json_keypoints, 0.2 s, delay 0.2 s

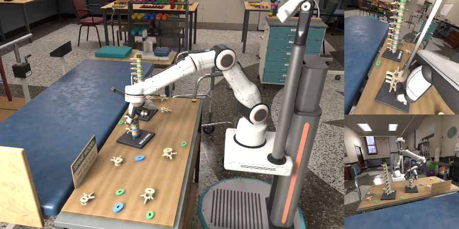R 654 110 128, 33 -14 -93, -28 -96 4, 28, tips 23 32 156, 23 99 156, 9 64 90, -14 60 80, -31 59 72. Base. Camera 225 1431 903, 15 -87 -48, -98 -18 0
{"arm": {"points": [614.1, 127.2, 240.3, 660.4, 133.1, 127.2, 646.7, 87.2, 129.4], "thumb": [23.2, 32.3, 155.7], "index": [23.5, 99.1, 156.5], "middle": [9.0, 63.9, 89.6], "ring": [-14.2, 59.7, 79.8], "little": [-31.1, 59.4, 72.1]}, "base": [0.0, 0.0, 0.000]}

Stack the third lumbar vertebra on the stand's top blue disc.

{"arm": {"points": [613.3, 127.5, 245.2, 660.2, 135.8, 131.9, 645.2, 85.5, 134.2], "thumb": [22.1, 29.3, 157.1], "index": [22.2, 102.8, 158.9], "middle": [9.0, 62.9, 95.1], "ring": [-14.1, 58.4, 81.7], "little": [-31.1, 57.9, 75.5]}, "base": [0.0, 0.2, 0.000]}
